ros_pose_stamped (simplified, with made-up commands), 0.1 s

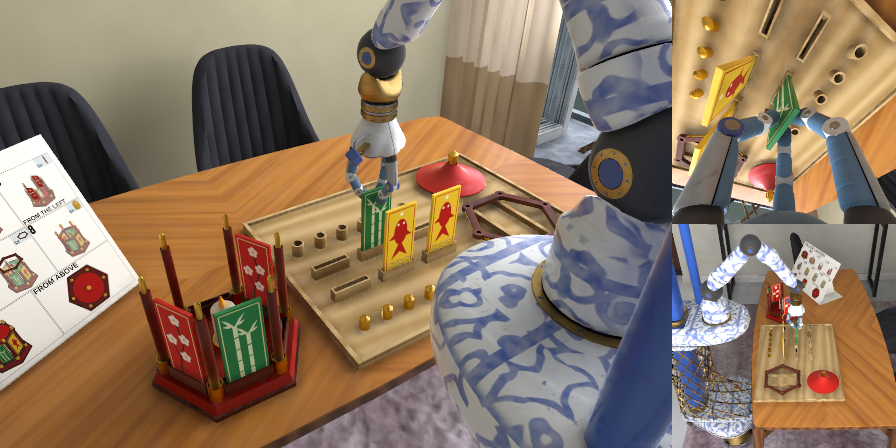R 490 15 882, 1 0 -100, 100 1 1, 13, tips 0 -14 147, 13 7 147, -12 7 147. Base. Camera -162 483 1366, 71 -42 -57, -52 -86 -1
pose: {position: {x: 0.4903, y: 0.0149, z: 0.8816}, orientation: {x: 0.704, y: 0.710, z: 0.004, w: 0.005}}
gripper: {position: 0.0128}
thumb: {thumb_x: 0.0000, thumb_y: -0.0141, thumb_z: 0.1469}
index: {index_x: 0.0131, index_y: 0.0073, index_z: 0.1467}
middle: {middle_x: -0.0121, middle_y: 0.0072, middle_z: 0.1472}
base: {forward: 0.0000, left: 0.0000, turn_left: 0.000}

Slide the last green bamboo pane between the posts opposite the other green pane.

pose: {position: {x: 0.4903, y: 0.0149, z: 0.8825}, orientation: {x: 0.704, y: 0.710, z: 0.004, w: 0.005}}
gripper: {position: 0.0000}
thumb: {thumb_x: 0.0000, thumb_y: -0.0107, thumb_z: 0.1468}
index: {index_x: 0.0087, index_y: 0.0049, index_z: 0.1467}
middle: {middle_x: -0.0085, middle_y: 0.0050, middle_z: 0.1471}
base: {forward: 0.0000, left: -0.0001, turn_left: 0.000}
